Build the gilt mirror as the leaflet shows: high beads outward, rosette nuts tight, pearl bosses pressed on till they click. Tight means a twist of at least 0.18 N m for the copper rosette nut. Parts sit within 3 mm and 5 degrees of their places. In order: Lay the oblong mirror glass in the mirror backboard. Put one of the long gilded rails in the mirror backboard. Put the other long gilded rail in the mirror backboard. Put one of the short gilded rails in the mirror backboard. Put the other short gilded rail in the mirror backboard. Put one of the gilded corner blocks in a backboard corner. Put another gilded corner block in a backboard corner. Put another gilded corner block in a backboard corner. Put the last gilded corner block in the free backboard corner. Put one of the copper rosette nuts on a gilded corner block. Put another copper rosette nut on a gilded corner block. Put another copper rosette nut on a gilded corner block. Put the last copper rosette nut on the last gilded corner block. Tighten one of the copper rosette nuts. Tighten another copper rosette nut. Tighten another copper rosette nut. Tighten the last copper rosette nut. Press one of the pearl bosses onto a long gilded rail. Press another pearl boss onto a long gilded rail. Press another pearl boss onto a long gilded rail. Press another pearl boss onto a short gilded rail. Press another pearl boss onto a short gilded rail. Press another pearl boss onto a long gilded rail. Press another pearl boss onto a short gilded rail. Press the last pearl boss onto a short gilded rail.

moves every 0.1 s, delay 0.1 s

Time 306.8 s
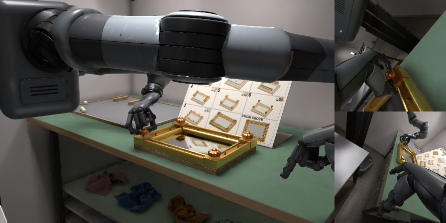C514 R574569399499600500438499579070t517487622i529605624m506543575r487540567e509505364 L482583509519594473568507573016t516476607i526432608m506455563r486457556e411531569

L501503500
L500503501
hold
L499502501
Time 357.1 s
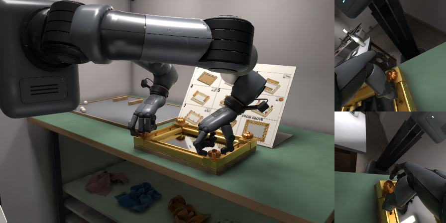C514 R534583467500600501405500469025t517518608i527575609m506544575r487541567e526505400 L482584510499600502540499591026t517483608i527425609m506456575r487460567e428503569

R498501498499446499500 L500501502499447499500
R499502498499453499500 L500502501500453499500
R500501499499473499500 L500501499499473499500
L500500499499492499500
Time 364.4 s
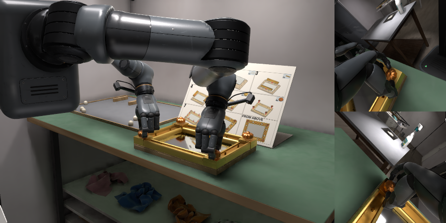C514 R533584466501600500452500412018t517522608i526569609m506544575r487540567e527506410 L482584511500600500466500594019t517478608i526430609m506456575r487460567e410495575

R500500500500523500500t501514495i499489494 L500500498500523500500t501486495i499512493
R501500501500538500500t502515495i499488494m500500497r500500497 L500500497500539501500t502485495i499513494m500500497r500500497
R501500501500550500500t502517495i499485494m500500497r500500497e499500482 L499500497500551501500t503483494i499516493m500500497r500500497e538516486
R501500501501555500500i499484494m500500497r500500497 L499500496500555500500i499516494m500500497r500500497
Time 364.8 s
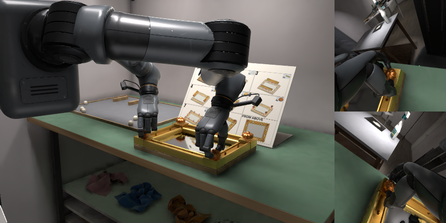C514 R533584467501600499425500434016t517524607i526569608m506544572r487540563e526507408 L482585511500600500501500600016t516476607i526431608m506456572r487460563e416500574

R501500501501556500500m500500497r500500497e495495468 L499500496500556500500m500500497r500500497e545508479
R501501500501556500500t503517494m500500497r500500497 L498500497500557500500m500500497r500500497e542506476
R502501500501556500500 L498500497501557500500
R502501500500556500500m500500497r500501498 L498500498501556500500m500500497r500499498e534499475
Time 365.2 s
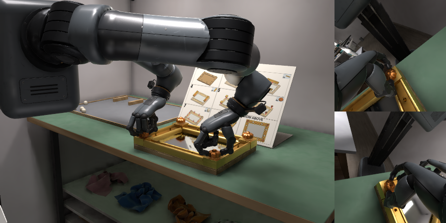C514 R534583467500600500401500513016t517524608i526569608m506544568r487540560e524504394 L481585510500600500576499565016t516477608i526432608m506456568r487460560e434504566

R502501499500555500500e484486460 L498500499501556500500
R502501499501553500500 L498500499501554500500
R502501499500550499500i499484493m500501498r500501499 L498500500501551500500t503482493m500499498r500499499
R501501499501533499500 L498500500501534500500
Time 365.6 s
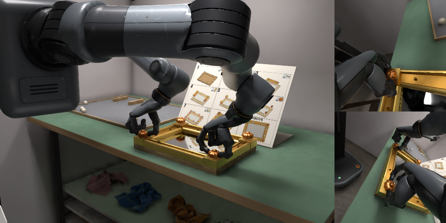C514 R535583467499600500444499583016t517524608i526569608m506544565r487541558e517498377 L481584510500600501599500486016t516477608i526432609m506456565r487459558e446503556

R500501500501512499500 L499500499501513500500
R500501501500502500500
hold
hold
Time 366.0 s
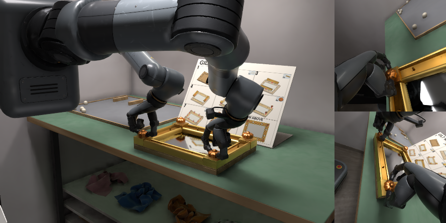C514 R535583467499600501472499596017t517524608i526569609m506545563r487542557e514495372 L480584510500600502590501457017t516476608i526431609m506455563r487458557e448503554

R500500500500500500500 L500500500500500500500
hold
hold
hold
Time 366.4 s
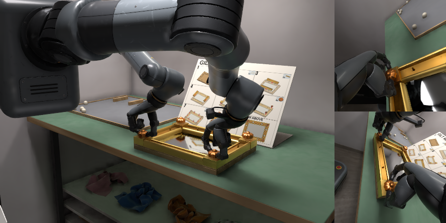C514 R535583467499600501472498596016t517524608i526569609m506545563r487542557e514495371 L480584510500600502590501457016t516476608i526432609m506455563r487458557e448503554

R500500500500500500500 L500500500500500500500
hold
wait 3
Rt501510497i499491497r500501500 Lt503490497i499509497
R500501501500499499500t500501500i500499500r500501500 Lt500499500i500501500
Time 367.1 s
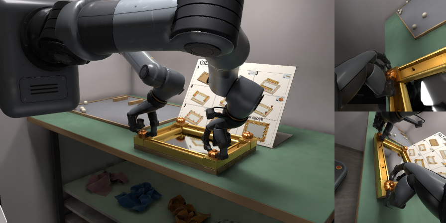C514 R535583467499600501472498596016t517524608i526569609m506545563r487542557e514495371 L481584511500600502590501457016t515476608i526431609m506455563r487458557e448503554

Rt500499500i500501500r500499500 Lt500501500i500499500
Rt500498500i500502500r500499500 Lt500502500i500499500
Rt500498500i500502500 Lt500503500i500498500
Rt500497501i500503500 Lt500503500
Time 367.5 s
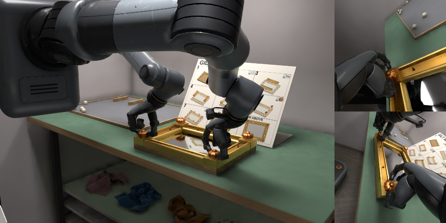C514 R536583467500600502472498596019t517522608i526571609m506545563r487542557e514495372 L480584510500600502590501457019t515478608i526429609m506455563r487458557e448503554

Rt500495501i500504500m500499504r500499503 Lt501505500i501495500m500501504r500501503
Rt500496499m500499507r500499505 Lt501503500i500496500m500501507r500501505
Rt500498499m500498507r500500507 Lt501502500m500502507r500501505
Rm500500506r500500506 Lt501500500m500500506r500501506
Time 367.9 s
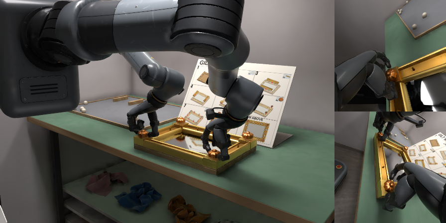C514 R536584467500600501472498596025t517517608i526574609m506544569r487540561e514495372 L480584510500600502590501457026t516482608i527425609m506456569r487459561e448503554

R500499500500494500500m500500505r500500504 L500499500500495500500m500500504
R500498500500484500500m500501503 L500499499500484499500m500499503r500500503
R500499501500471500500r500500501 L500499499500470499500r500500502
R498499502500456500500m500500501 L501499499500456500500m500500501e487505512
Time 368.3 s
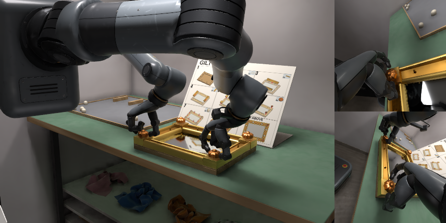C514 R535583467500600501455499589026t517517608i527575609m506544574r487541566e515496373 L480584510501600502596500473026t517482608i527425609m506456574r487460566e447503555

R497499502499447500500r500500501 L502499500500448501500
R498499502499444500500e518516542 L503499501499445500500e477501519
R497499501499444500500 L502500501499444500500
R497499500499444500500 L501500501499443500500
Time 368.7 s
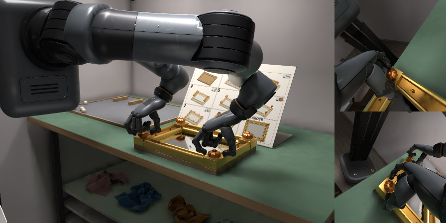C514 R535583467500600501405500531025t517517608i527575609m506543575r487541567e522504387 L482584510500600502587499550026t517482608i527425609m506456575r487460567e439505562

R497499499499444500500e509506540 L501499501499444500500e459494523
R498499499499443500500 L501500502499444500500
R499500499499444499500 L501501502500445499500
R498502498499447499500e502500521 L500502502500447499500e459485514
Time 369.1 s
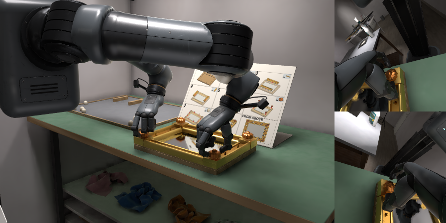C514 R533583467500600500415500448025t517517608i527575609m506543575r487541567e526507403 L482584511499600501518499598026t517482608i527425609m506456575r487460567e422503572

R499502498499455499500e502491517 L499501501499455499500
R500501499499475499500 L499500500499475499500
R500501499
L501500499500499499500
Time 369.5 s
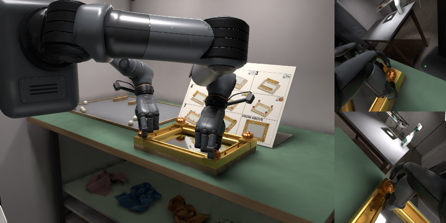C514 R533583467501600499452500412025t517517608i527575609m506543575r487541567e527506410 L482584511500600500466500594026t517482608i527425609m506456575r487460567e409497576

R501501500500500500500
hold
R499499500
Rt501504500i500496500 Lt501496500i500504500
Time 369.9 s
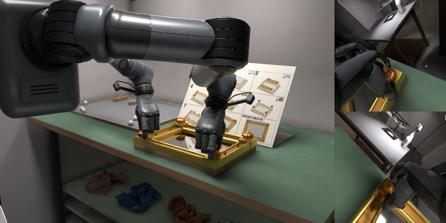C514 R533584466501600499453500412025t517517608i527575609m506543575r487541567e527506410 L482584511501600500466500594026t517482608i527425609m506456575r487460567e409497576

Rt500510500i499491500 L500500500t500490500i499510500
Rt500505499i500498499 Lt500496500i500501499
Rt501507498i500495498m500500498r500500498 Lt501496499i500503498m500500499r500500498
R500500499500503500500t501512496i499490495m500500497r500500497 L500500499500503500500t501490497i499508496m500500497r500500497
